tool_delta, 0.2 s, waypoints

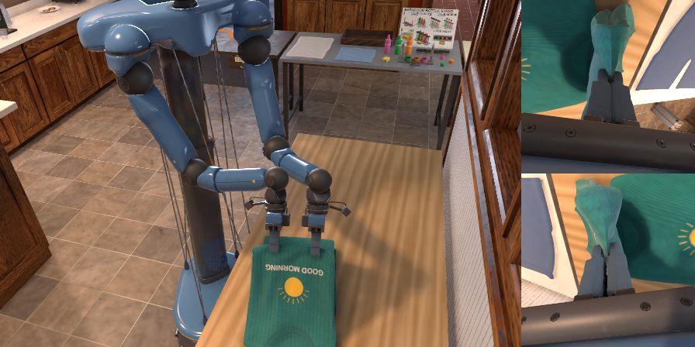R 0 986 967, -7 91 -41, 14 42 90, 8. L 128 986 947, -8 87 -48, -14 -49 -86, 4. Base. Camera 2034, -3 58 81, 100 4 0

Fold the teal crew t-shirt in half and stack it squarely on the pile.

R501510502499501501501 L500490500501500500497 B500500500
